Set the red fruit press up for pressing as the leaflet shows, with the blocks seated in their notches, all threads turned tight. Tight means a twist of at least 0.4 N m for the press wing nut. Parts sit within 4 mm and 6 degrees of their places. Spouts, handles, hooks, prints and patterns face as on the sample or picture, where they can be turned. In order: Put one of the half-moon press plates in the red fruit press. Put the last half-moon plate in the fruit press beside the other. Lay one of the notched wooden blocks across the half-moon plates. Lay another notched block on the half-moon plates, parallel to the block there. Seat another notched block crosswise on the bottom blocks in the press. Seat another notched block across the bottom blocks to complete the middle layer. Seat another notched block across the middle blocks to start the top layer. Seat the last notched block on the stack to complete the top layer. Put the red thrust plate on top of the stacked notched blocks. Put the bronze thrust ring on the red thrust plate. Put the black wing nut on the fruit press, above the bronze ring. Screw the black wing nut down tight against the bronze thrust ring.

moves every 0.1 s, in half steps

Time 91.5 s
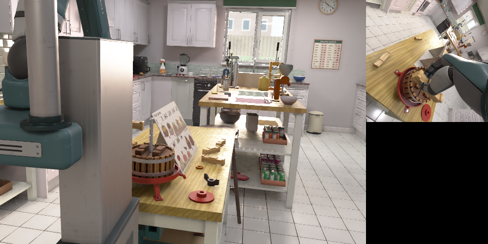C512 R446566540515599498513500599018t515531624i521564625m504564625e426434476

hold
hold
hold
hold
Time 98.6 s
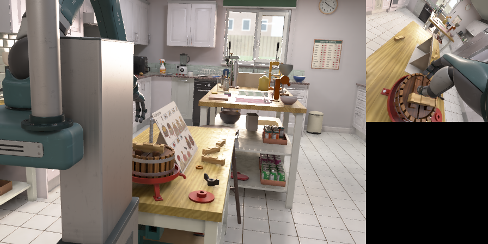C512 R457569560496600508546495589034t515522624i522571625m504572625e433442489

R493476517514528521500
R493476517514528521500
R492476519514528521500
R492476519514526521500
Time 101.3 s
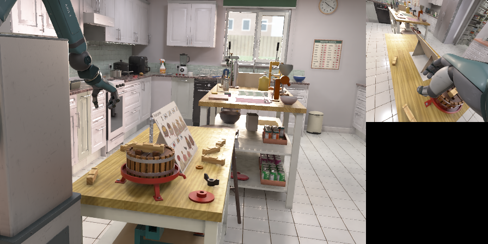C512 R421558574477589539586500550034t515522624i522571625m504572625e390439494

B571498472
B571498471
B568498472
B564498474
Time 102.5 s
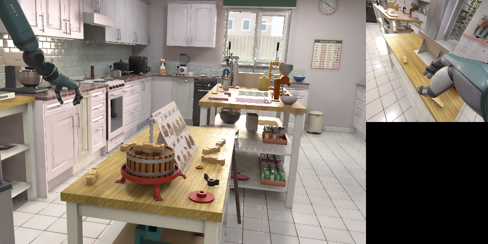C512 R384558587484589542594500535034t515522624i522571625m504572625e337439514

B500500487
B499500468
R502500500 B500500450
B500500439
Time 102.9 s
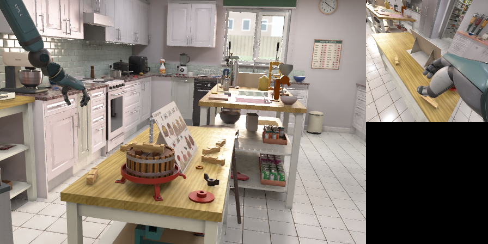C512 R394558581487589543596500527034t515522624i522571625m504572625e341439513

B500500436
R501500498 B500500440
B500500451
B500500467
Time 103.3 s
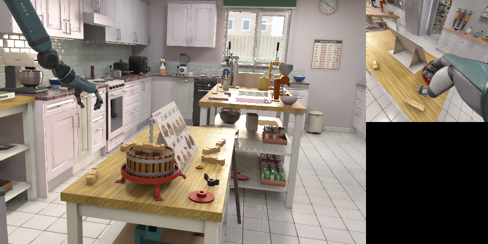C512 R412558566496589545600500509034t515522624i522571625m504572625e347439509

R498498501 B500500485
R499500503
R498500501
hold
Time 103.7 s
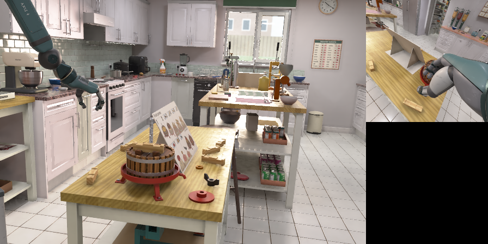C512 R413558565496589545600500508034t515522624i522571625m504572625e348439509

hold
hold
hold
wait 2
R500510500t500496500i500505500m500505500
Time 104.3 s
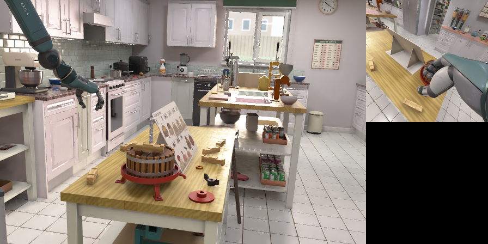C512 R413558566496589545600500508035t515522624i522571625m504572625e348439509

R500524500
R500544500
R500560500
R500580500
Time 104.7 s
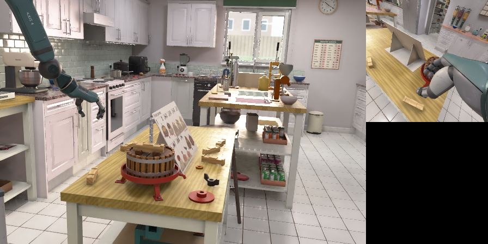C512 R413567565496589545600500508043t515518624i522576625m504576625e353443513

R502596499
R502608499
R502610499
R499608498
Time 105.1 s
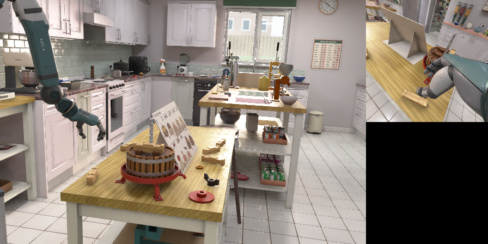C512 R413592566496589545600500508043t515518624i522576625m504577625e367459522

R499602498
R501588497
R501570497
R501548497
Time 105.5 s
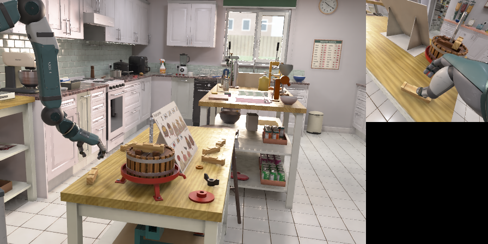C512 R413608566496589545600500508043t515518624i522576625m504577625e375475528

R499530498
R500516500
hold
hold
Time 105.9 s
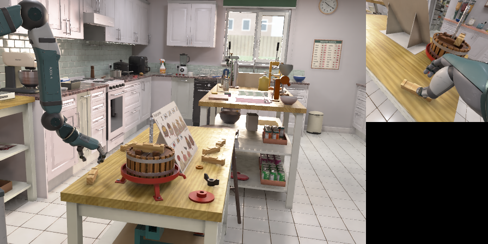C512 R413612566496589545600500508043t515518624i522576625m504577625e377479529

hold
hold
R501512497
R501528497497498499500
R502546499
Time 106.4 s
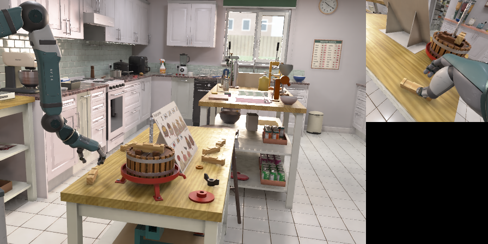C512 R414615565496590544600500508043t515518624i522576625m504577625e378482530

R500558500
R499556498
R499544498
R499526498
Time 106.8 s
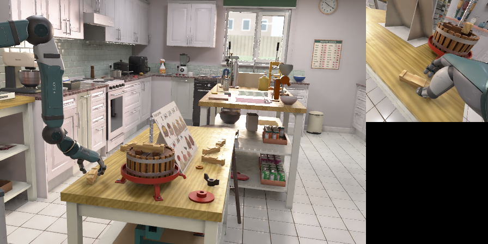C512 R414626565496590544600500509043t515518624i522576625m504577625e380492532

R499514498
hold
R502502499
hold
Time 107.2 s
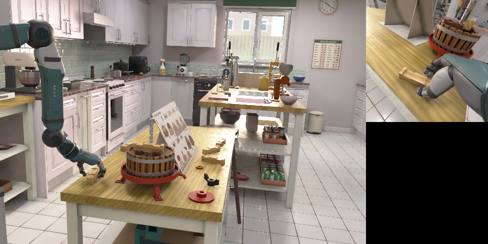C512 R414628565496590544600500509043t515518624i522576625m504577625e381494532

R500500500
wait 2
Rt500511500i500488500m500488500
hold
Rt500511500i499488500m500488500
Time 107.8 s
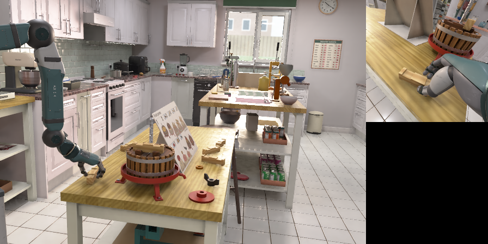C512 R414628565496590544600500509028t515525624i522568626m504568625e381494532

Rt500503500
Ri500498499m500500499
Rt502516495i500489496m500496498
Rt504531488i499481492m501492496
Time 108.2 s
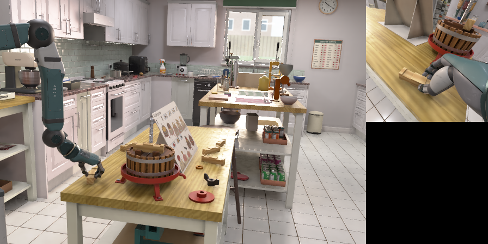C512 R414628565496590544600500509022t515527624i521564625m504564625e381494532

Rt505537483i499477490m501488495
Rt505534484
Rt505536483i498474489m500486494
Ri496475489
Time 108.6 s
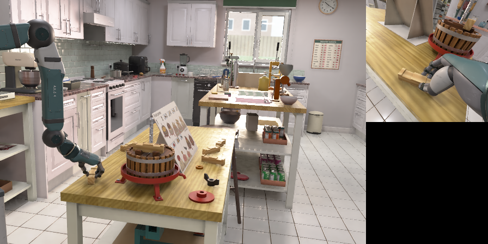C512 R414628565496590544600500509017t515531623i525562625m505564625e381494532

Rt505534485i495476490
Rt505532486i497478491m500487495
Rt505529488i501480492m501489496
R500498500t503527490i503481493m501491497
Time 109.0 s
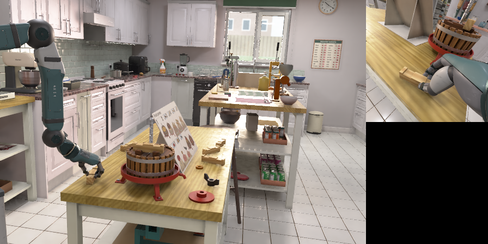C512 R414628565496590544600500509018t516530624i521563625m504563625e381494532

R500494500t501525491i499483494m500492497
R500486500t501522492i499484494m500492497
R500478500t501521493i500485495m500493497
R499466503503502501500t501520493i500486495
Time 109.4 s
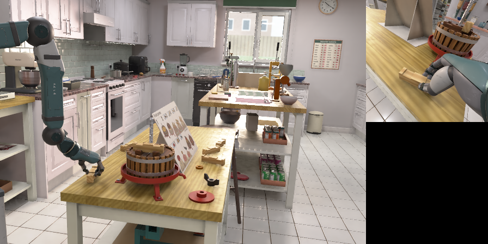C512 R414625565496590544600500509018t515529624i521563625m504563625e380492531

R497450508503500501500t501521493i500485495
R496438517t501523492m500492497
R496428528500494500500t502525491i499483494
R495420539500492500500m500491497
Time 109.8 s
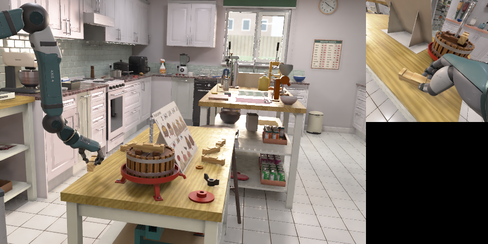C512 R413613568496589545600500510018t515529624i522562625m504563625e376480531

R495416550500490500500
R494414557500490500500i499484494
R492414564500488500500
R491414567500488500500t502523492m501492497
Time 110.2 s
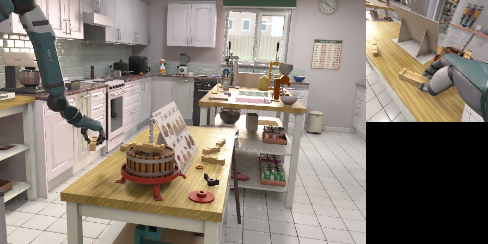C512 R412597578493589544599500516018t515529624i521562625m504563625e367466530

R492414569500488500500
R492414569500488500500i499485495
R492414569500490500500t502522492
R491414567500490500500
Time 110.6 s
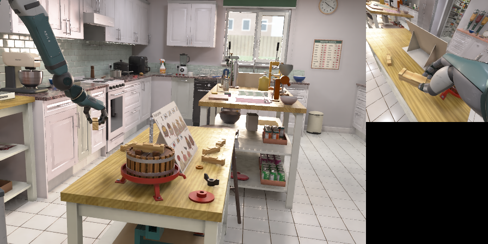C512 R411577594489590543597500525018t515529624i520562625m504563625e358455529

R490414567500490500500
R491416567500490500500i500486495
R492418564500492500500
R494426557500492500500
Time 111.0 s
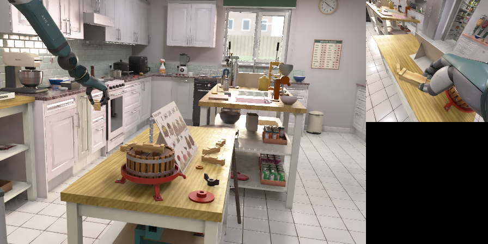C512 R409559607486590542595500532018t515529624i521562625m505563625e350449527

R494440546500494500500
R495456535502496499500
R496470526502496499500
R498482516
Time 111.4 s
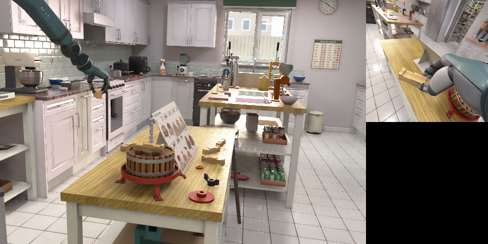C512 R408549615485590542594500535018t515529624i521562625m505563625e348448527

R498492505t502521493
hold
hold
hold
hold
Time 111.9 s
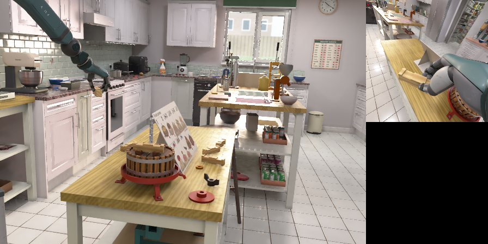C512 R408548616485590542593499536018t515529624i521562625m505563625e347447527

B499500500
B496500502
B490500506
B485500509
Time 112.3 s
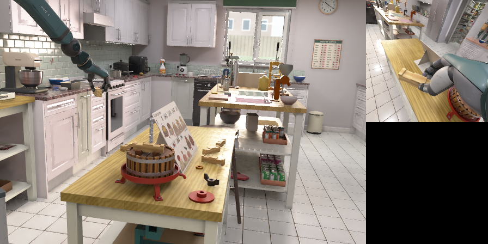C512 R408548616484590542593499536018t515529624i521562625m505563625e348447526

B480500512
B475500515
B470499518
B465499521
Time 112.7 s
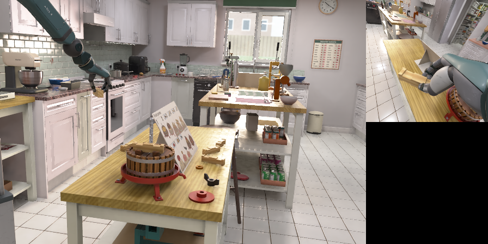C512 R410548612482590541591499541018t515529624i521562625m505563625e354447520

R500498500 B461499523
B457499524
B452499528
B448499530
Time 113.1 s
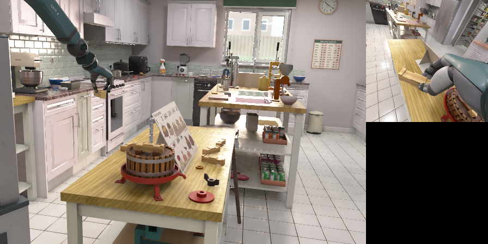C512 R414548606479590539588499548018t515529624i521562625m505563625e364447511

B445498533
B441498535
R498500500 B438498536
B435498537
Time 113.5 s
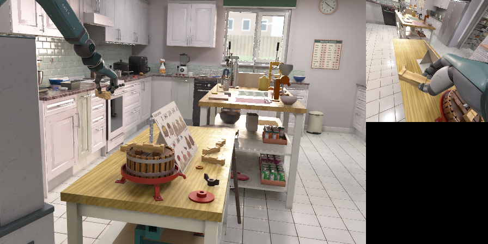C512 R419548599475590537582499557018t515529624i521562625m505563625e380447499

B432497540
B430497541
B429497541
B427497542
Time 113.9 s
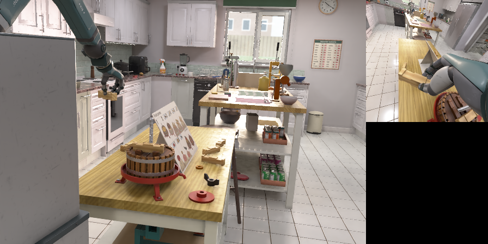C512 R427548591471590533574499567018t515529624i521562625m505563625e399447488

B426497543
B424497544
B423497545
B423496545
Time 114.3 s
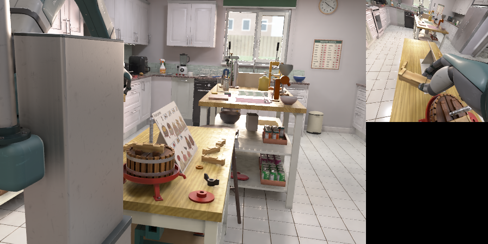C512 R436548584466590529565499576018t515529624i521562625m505563625e422447478

B424496545
B425497543
B425497542
B426497543
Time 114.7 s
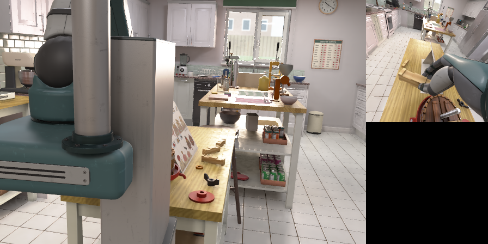C512 R446548578463590525554499584018t515529624i521562625m505563625e447447471

B427497543
B429497541
B432497540
B434497538
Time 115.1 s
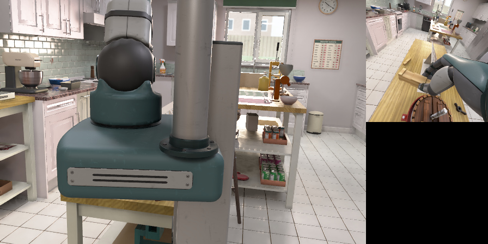C512 R455548574460590520543499590018t515529624i521562625m505563625e470447468

Ri500487495m500491496 B437497536
B440497534
B443498531
B447498529
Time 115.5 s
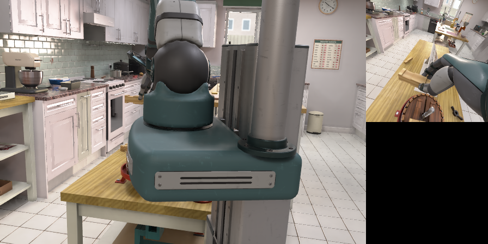C512 R464548572458590516534499594018t515529624i522562625m504563625e490447467

Rt503523492i499486495m500491496 B451498528
B455498526
B459499521
B463499518
